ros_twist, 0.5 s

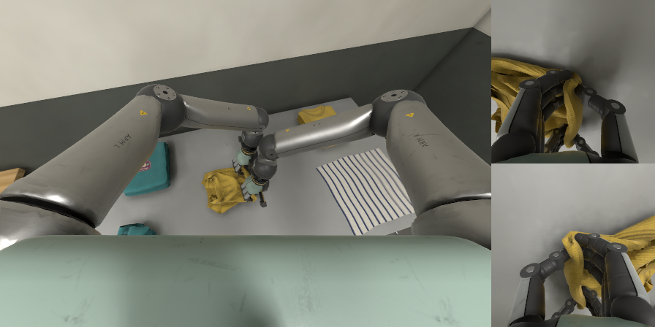R 385 -30 822, -3 14 -99, -26 95 14, 6, tips 0 -10 141, 23 11 144, 0 14 145, -23 12 144. L 508 8 822, -4 14 -99, 27 -95 -15, 8, tips 0 9 141, 23 -11 144, 0 -17 146, -23 -12 145. Base. Head 0 60. Camera 121 -1 1548, 50 0 -87, 0 -100 0

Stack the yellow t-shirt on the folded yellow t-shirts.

right_twist: {linear: {x: -0.001, y: 0.004, z: 0.002}, angular: {x: 0.00, y: 0.00, z: 0.00}}
right_gripper: {position: 0.000}
right_thumb: {thumb_x: 0.000, thumb_y: 0.007, thumb_z: -0.003}
right_index: {index_x: 0.000, index_y: -0.004, index_z: -0.002}
right_middle: {middle_x: 0.000, middle_y: -0.005, middle_z: -0.002}
right_ring: {ring_x: 0.000, ring_y: -0.005, ring_z: 0.001}
left_twist: {linear: {x: -0.001, y: 0.004, z: 0.001}, angular: {x: 0.00, y: 0.00, z: 0.00}}
left_gripper: {position: 0.000}
left_thumb: {thumb_x: 0.000, thumb_y: -0.008, thumb_z: -0.002}
left_index: {index_x: 0.000, index_y: 0.005, index_z: -0.001}
left_middle: {middle_x: 0.000, middle_y: 0.005, middle_z: -0.001}
left_ring: {ring_x: 0.000, ring_y: 0.006, ring_z: -0.002}
cmd_vel: {linear: {x: 0.000, y: 0.000}, angular: {z: 0.000}}
head: {pan: 0.00, tilt: 0.00}
